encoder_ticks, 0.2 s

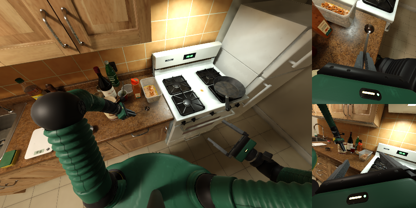R joints 96 30 17 135 53 89 -5, 302 -314 1179, 72 69 -7, 66 -64 40, 110. L joints 10 26 -8 122 60 42 51, 478 174 1027, 26 -47 -84, -88 -47 -1, 10. Torso joints 728. Base. Camera 104 0 1704, 57 1 -82, 2 -100 0
3141,2384,2247,3582,2653,3061,1988,110,2158,2347,1962,3435,2736,2521,2632,10,728,0,0,2048

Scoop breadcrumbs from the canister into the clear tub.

3140,2384,2247,3583,2654,3060,1988,110,2145,2280,1889,3393,2576,2605,2764,0,728,0,0,2048
